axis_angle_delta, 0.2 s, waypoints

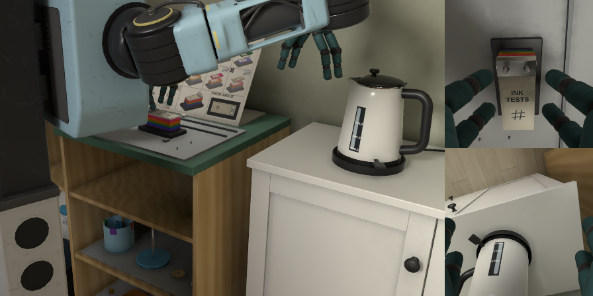R 507 -161 261, 0 0 -100, 0 100 0, 112, tips 19 -66 131, 19 66 131, -19 66 131, -19 -66 131. L 413 311 94, 0 0 -100, 98 18 0, 46, tips 19 32 131, 19 -31 131, -19 -32 131, -19 32 131. Base. Camera -339 -850 463, 62 71 -35, 76 -65 2

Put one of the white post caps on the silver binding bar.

right position: 0.0 0.0 0.0; rotation: 0.83 0.55 0.07 0.1
left position: 1.6 0.7 0.8; rotation: 0.01 0.02 -1.00 12.9; gripper: 4.7; thumb: 0.0 0.1 0.0; index: 0.0 0.0 0.0
base: 0.0 0.0 0.0
